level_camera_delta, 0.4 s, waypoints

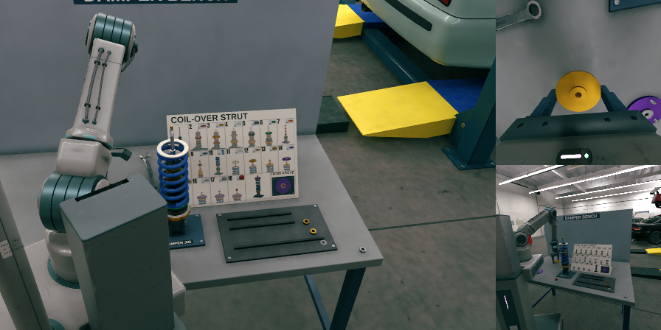R -391 984 1091, 0 100 0, 14 0 -99, 83. Base. Camera 1053, 4 62 79, 100 -6 0

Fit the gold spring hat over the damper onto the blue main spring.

R532406485500551500496 B500500500
